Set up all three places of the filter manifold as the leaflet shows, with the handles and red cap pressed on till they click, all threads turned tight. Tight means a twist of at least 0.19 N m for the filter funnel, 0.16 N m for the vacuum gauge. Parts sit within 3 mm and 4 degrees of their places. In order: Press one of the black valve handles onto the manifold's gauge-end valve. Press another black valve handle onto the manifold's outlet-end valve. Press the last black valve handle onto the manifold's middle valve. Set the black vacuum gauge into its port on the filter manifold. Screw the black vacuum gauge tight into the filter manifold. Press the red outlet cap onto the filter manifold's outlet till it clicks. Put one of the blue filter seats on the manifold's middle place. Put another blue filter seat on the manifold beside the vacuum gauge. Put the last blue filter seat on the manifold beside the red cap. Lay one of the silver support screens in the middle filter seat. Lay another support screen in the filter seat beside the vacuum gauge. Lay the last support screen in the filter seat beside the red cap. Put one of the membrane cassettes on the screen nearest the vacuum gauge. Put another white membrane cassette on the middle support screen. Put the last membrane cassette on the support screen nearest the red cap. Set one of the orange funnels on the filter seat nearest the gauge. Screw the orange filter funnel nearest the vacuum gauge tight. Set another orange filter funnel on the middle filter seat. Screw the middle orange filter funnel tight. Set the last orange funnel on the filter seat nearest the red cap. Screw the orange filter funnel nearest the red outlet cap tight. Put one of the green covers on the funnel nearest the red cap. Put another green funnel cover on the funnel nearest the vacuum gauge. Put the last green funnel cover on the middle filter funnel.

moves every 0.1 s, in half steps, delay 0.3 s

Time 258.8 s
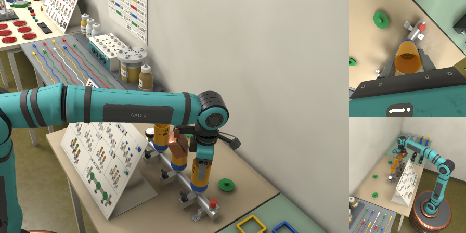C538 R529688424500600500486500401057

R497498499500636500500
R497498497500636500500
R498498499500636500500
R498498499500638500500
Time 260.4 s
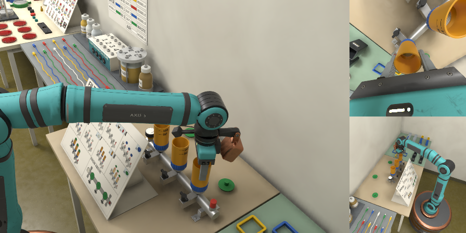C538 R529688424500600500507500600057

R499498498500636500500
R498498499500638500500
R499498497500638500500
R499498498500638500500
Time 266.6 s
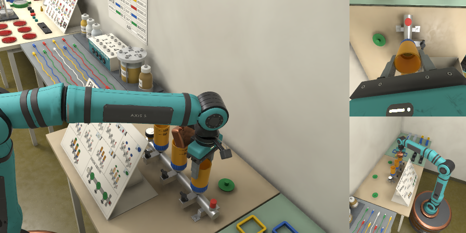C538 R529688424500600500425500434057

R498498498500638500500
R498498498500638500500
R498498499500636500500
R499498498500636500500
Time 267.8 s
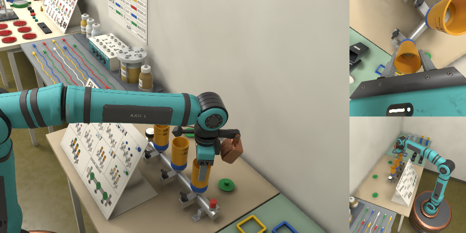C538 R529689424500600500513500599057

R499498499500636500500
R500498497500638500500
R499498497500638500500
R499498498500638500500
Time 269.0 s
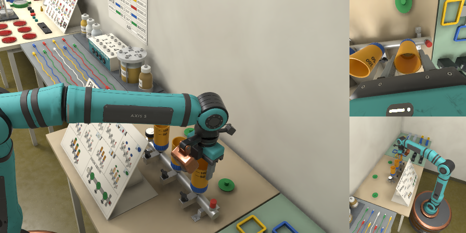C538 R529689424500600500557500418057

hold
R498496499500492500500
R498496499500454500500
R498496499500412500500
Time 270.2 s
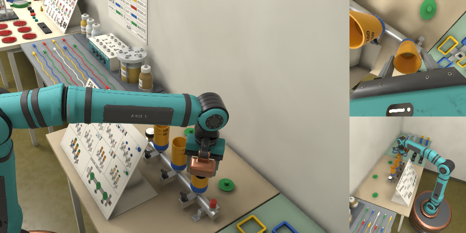C538 R529689424500600500600500492068

R498498499501364498500
R497498498501364498500
R497498497501366499500
R498498497500398500500
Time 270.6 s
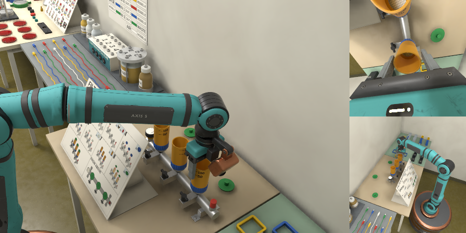C538 R529689424499600500575501566068

R497498499500442500485
hold
hold
R498496498
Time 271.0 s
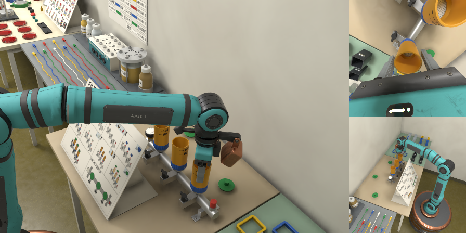C538 R529689424500600500511500599066

R498496498500504500500
R498496498500534500500
R498496498500574500500
R498496498500606500500
R498496499500620500500
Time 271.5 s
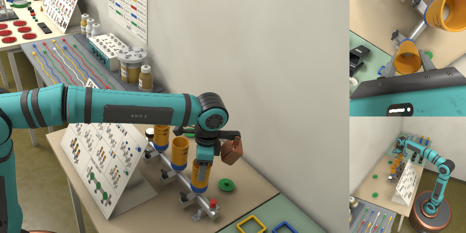C538 R529689424500600500509500600057

R497496499500624500500
R499496498500626500500
R499496499500626500500
R498496499500626500500
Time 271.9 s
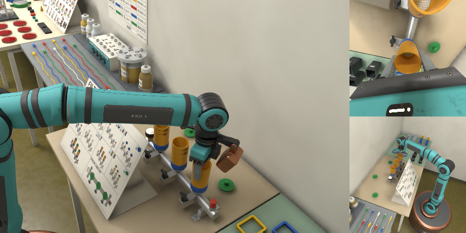C538 R529689424500600500557500582057

R498496499500626500500
R498496498500626500500
R498496498500628500500
R498496498500626500500
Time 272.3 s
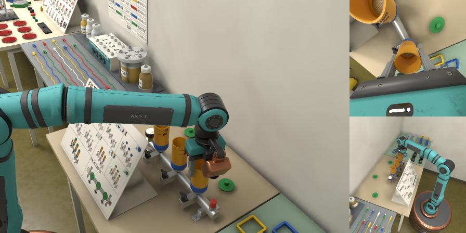C538 R529689424500600500598500522057

R497496499500596500500
R499496498500556500500
hold
R499498498
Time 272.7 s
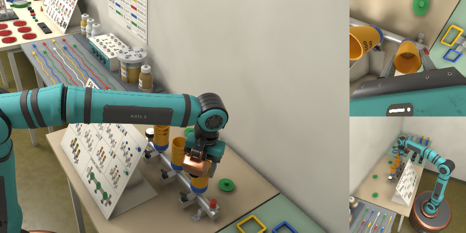C538 R529689424500600500583500444058

hold
hold
R497498497500544500500
R497498497500580500500
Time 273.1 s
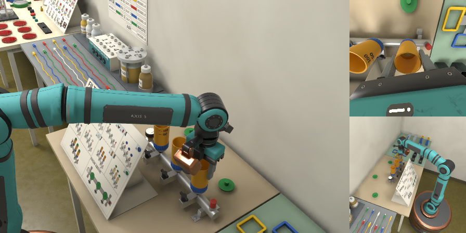C538 R529689424500600500574500432057

R499498499500578500500
hold
hold
R498496499500508500500
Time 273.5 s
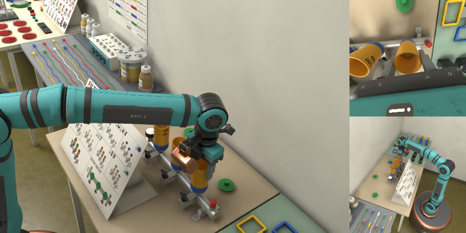C538 R529689424500600500560500420058

hold
hold
hold
R497496496500514500500
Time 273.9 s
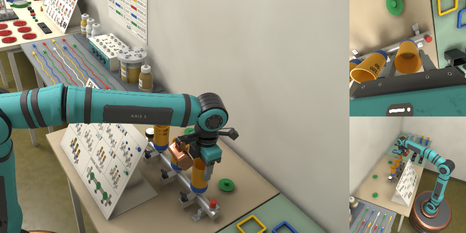C538 R529689424500600500543500410057

R497496496500524500500
R497496497500524500500
hold
hold
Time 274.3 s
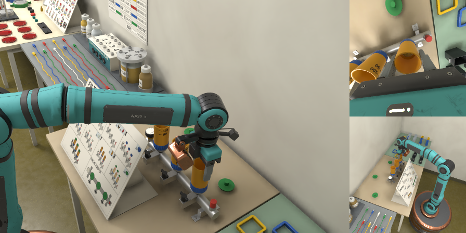C538 R529689424500600500539500408057

hold
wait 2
R498498499500502500511
hold
hold
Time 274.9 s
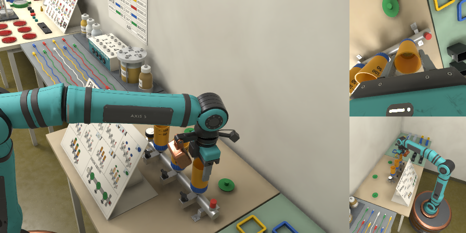C538 R529689424500600500533500406057

R498496499
R499496497500494500500
R499496497500464500500
R499498497501430498500
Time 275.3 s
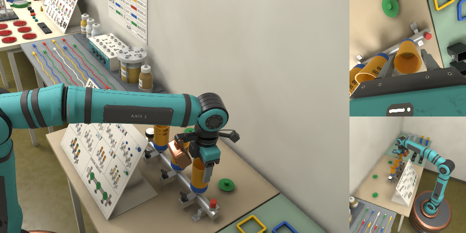C538 R529689424500600500532500405068

R498498499501404498500
R496498498500394500500
R496496499500392500500
R497498500500396500500
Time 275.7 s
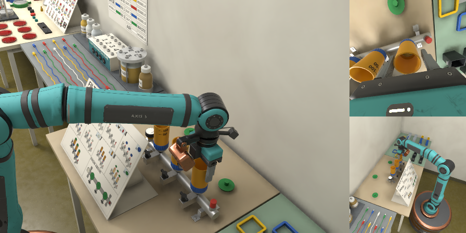C538 R529689424500600500561500421068

R497498499500426500500
R497498499500460500485
hold
hold
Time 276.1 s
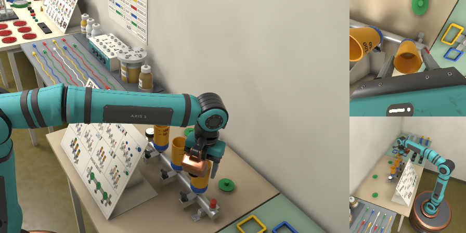C538 R529689424500600500593500463068

hold
R498496499500504500500
R498496499500526500500
R498496499500554500500
R497496499500574500500
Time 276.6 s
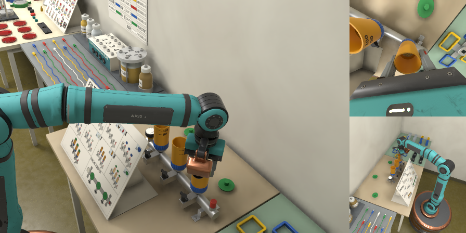C538 R529689424500600500596500473057

R498496496500578500500
R498498496500558500500
R499498498
R499498498502514499504
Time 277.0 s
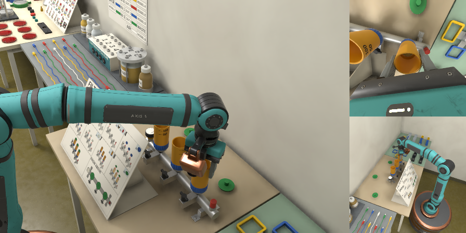C538 R529689424500600500585500447057

hold
hold
R499498499500502500500
hold
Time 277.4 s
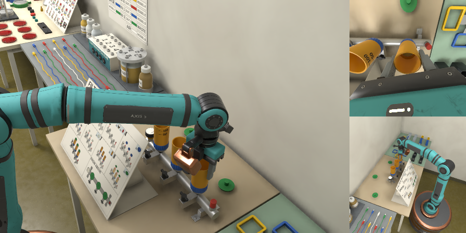C538 R529689424500600500573500432057

hold
R499498499500502500492
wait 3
R499498499500524500500
R499498499500560500500
R499498499500574500500
R497498497500556500500
hold
hold
